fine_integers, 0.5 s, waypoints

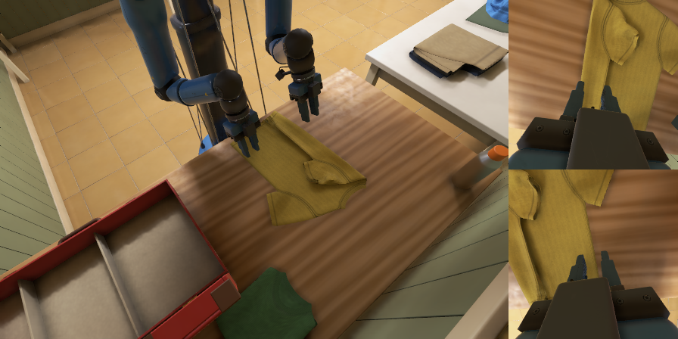R 367 -164 911, 31 0 -95, -1 -100 0, 28. L 408 57 940, 37 0 -93, 0 -100 0, 32. Base. Camera 755 -438 1574, -42 30 -86, 65 76 -5
36713,-16419,91054,31004,-83,4958,2788,40839,5667,93964,30811,-61,5966,3210,0,0,0

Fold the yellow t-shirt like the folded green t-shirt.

29735,-16508,89076,31352,-139,4913,2788,53005,-3332,92152,30725,-35,6355,3210,-5,-9,-2
